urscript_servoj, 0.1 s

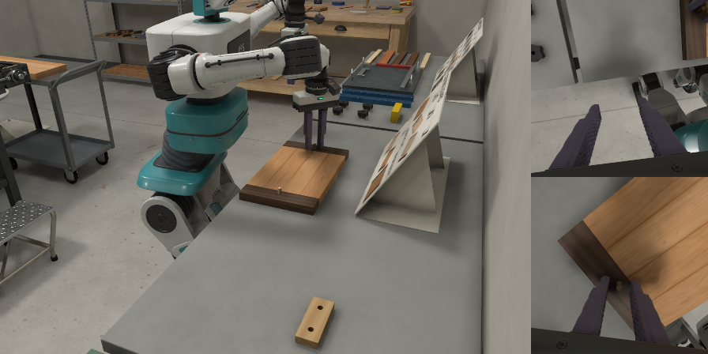R joints 101 2 -103 100 -81 75 -31, 350 59 39, 0 0 -100, -81 -59 0, 30. L joints 124 76 -92 143 -60 102 61, 245 269 178, 0 0 -100, -16 -99 0, 54. Torso joints 330. Base. Camera 526 -1180 602, -23 85 -48, 97 25 -2
servoj([1.7678, 0.0398, -1.8059, 1.7398, -1.4103, 1.3138, -0.5426]) # right
rq_move(196) # right
servoj([2.1664, 1.3297, -1.6041, 2.4946, -1.0447, 1.7747, 1.0571]) # left
rq_move(147) # left
set_torso([0.330])
set_base([0.000, 0.000, 0.0000])

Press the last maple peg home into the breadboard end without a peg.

servoj([1.7723, 0.0419, -1.8009, 1.7402, -1.4053, 1.3188, -0.5445]) # right
rq_move(136) # right
set_base([0.000, 0.000, -0.0002])
